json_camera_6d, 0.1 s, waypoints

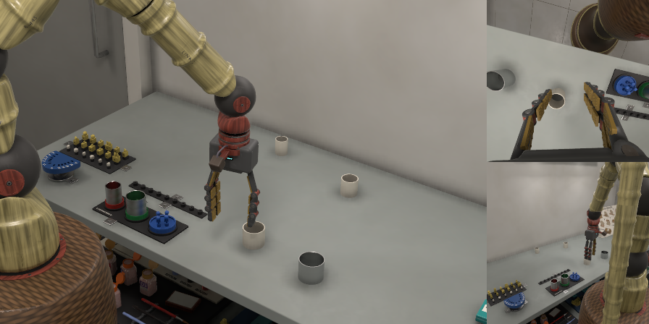R -23 110 1733, -2 86 50, -93 -21 31, 72. Base. Camera 1063, 0 -86 -50
{"arm": {"position": [-0.023, 0.110, 1.733], "rotation": [-0.371, 0.461, -0.807, -0.928, -0.206, 0.309], "gripper": 0.072}, "base": [0.000, 0.000, 0.000]}

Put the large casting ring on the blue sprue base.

{"arm": {"position": [0.049, 0.131, 1.699], "rotation": [-0.372, 0.458, -0.807, -0.928, -0.186, 0.322], "gripper": 0.072}, "base": [0.001, 0.000, 0.000]}
